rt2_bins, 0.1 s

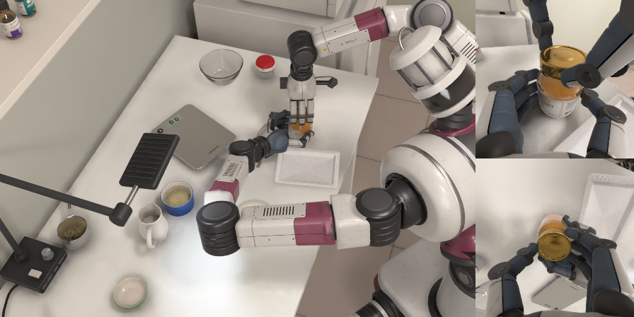R 647 105 104, 0 0 -100, -84 54 0, 52, tips 0 -36 144, 23 24 146, 0 33 146, -23 26 147. L 653 113 42, 22 -94 -27, -97 -23 0, 61, tips 0 47 145, 23 -31 147, 0 -31 147, -23 -32 147. Camera -317 821 1379, 56 -29 -77, -53 -84 -7

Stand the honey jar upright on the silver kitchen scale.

0 128 128 128 128 128 104 180 128 128 128 128 128 128 128 128 128 128 128 128 128 128 128 128 128 128 162 128 128 128 128 128 128 128 128 128 128 128 128
